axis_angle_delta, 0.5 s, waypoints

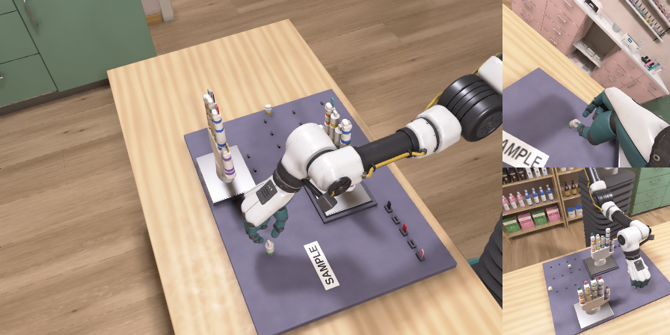R 654 -295 918, 0 0 -100, 99 -14 0, 7, tips 15 31 124, 15 63 126, 7 44 74, -10 40 66, -21 39 59. Base. Camera 885 211 1783, -26 -60 -76, -87 49 -9

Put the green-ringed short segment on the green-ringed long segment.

position: 0.0 -0.1 -1.7; rotation: 0.03 0.05 -1.00 1.9; gripper: 0.8; thumb: 0.0 0.0 0.0; index: 0.0 0.0 0.0; middle: 0.0 0.0 -0.1; ring: 0.0 0.0 0.0; little: 0.0 0.0 0.0
base: 0.0 0.0 0.0
